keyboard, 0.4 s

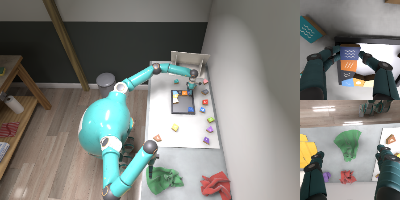R -20 1152 395, 0 100 0, 4 0 100, 126, tips 0 -75 146, 12 74 147, -12 74 147. L 318 1364 1096, 0 100 1, -6 1 -100, 42, tips 0 29 145, 12 -30 146, -12 -29 146. Base. Camera 1412, -2 80 60, 100 2 0

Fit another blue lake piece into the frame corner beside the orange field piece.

L> d1 f3 w1 x14 thumb 0 17 5 index 0 -14 3 middle 0 -14 3
